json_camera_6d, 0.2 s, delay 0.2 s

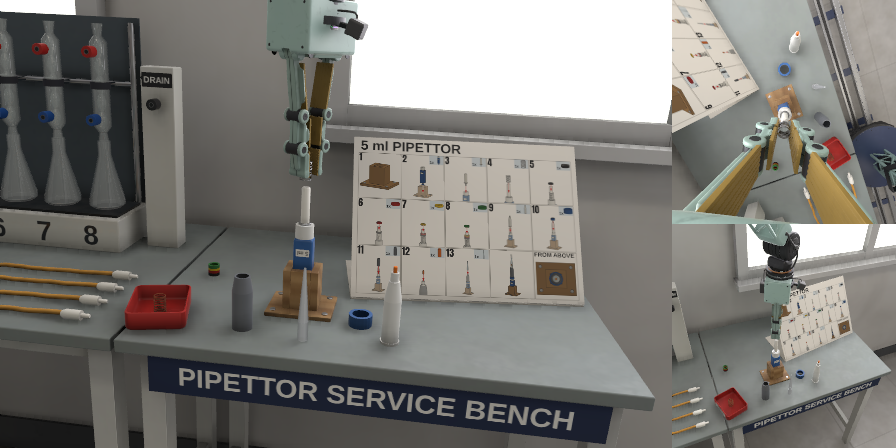R -47 -100 942, -6 95 30, -60 20 -78, 18. Base. Camera 430, 5 -96 -29
{"arm": {"position": [-0.047, -0.100, 0.942], "rotation": [0.799, 0.226, -0.557, -0.598, 0.202, -0.776], "gripper": 0.018}, "base": [0.000, 0.000, 0.000]}

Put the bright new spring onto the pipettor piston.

{"arm": {"position": [-0.045, -0.097, 0.940], "rotation": [0.800, 0.211, -0.562, -0.599, 0.205, -0.774], "gripper": 0.015}, "base": [0.000, 0.000, 0.000]}
